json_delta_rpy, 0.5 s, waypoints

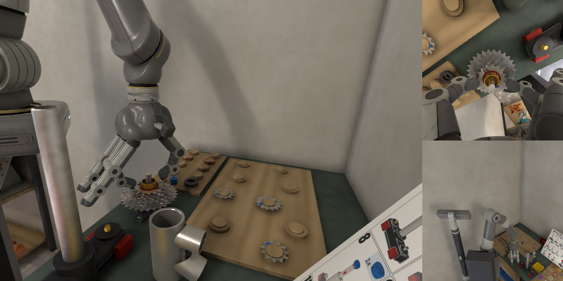R 337 -219 76, -1 0 -100, -98 -20 1, 51, tips 0 -38 160, 30 123 159, 0 37 164, -30 119 162. Camera 259 -678 320, 42 85 -31, 90 -44 4

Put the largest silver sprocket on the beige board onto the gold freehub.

{"arm": {"position": {"x": 65.1, "y": -27.8, "z": 30.1}, "rotation": {"roll": -0.1, "pitch": -0.1, "yaw": -2.7}, "grip": 0.35, "thumb": {"thumb_x": 0.0, "thumb_y": -1.1, "thumb_z": 0.5}, "index": {"index_x": 0.0, "index_y": 1.5, "index_z": -1.0}, "middle": {"middle_x": 0.0, "middle_y": 0.9, "middle_z": 0.2}, "ring": {"ring_x": 0.0, "ring_y": 5.6, "ring_z": -4.5}}}
